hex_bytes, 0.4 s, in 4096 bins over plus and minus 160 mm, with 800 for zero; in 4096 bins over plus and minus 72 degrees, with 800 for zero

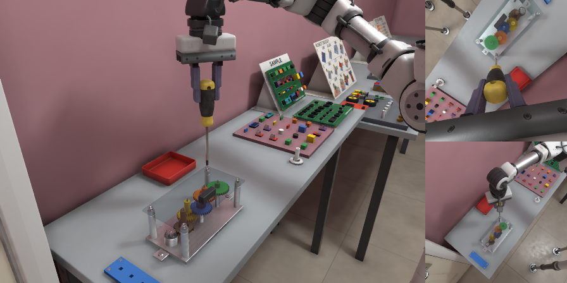R -12 215 654, 1 100 -1, -94 1 -34, 31. Base. Camera 1275, 0 44 90, 100 -1 0

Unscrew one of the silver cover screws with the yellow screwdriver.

7FD80D83C800800800CD9800800800
